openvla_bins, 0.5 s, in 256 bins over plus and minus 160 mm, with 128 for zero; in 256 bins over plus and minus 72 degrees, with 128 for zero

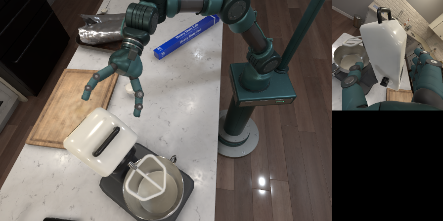R -142 -21 543, -31 95 -9, -89 -32 -33, 121, tips 0 -71 144, 35 69 147, 12 69 147, -12 69 147, -35 69 147. Camera 1790, -10 -51 -85

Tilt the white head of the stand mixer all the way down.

126 147 126 128 128 128 246 128 128 128 128 128 128 128 128 128 128 128 128 128 128 128
